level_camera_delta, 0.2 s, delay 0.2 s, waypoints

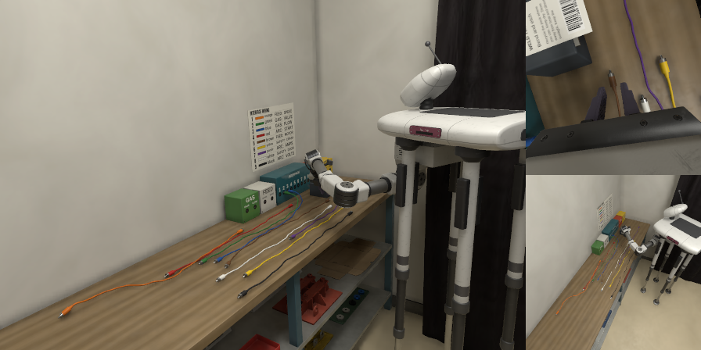R 282 604 1842, 29 91 31, 73 0 -69, 26. Base. Camera 668, -2 26 97, 100 7 0

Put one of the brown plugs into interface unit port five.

R511541515500499500500 B500500500
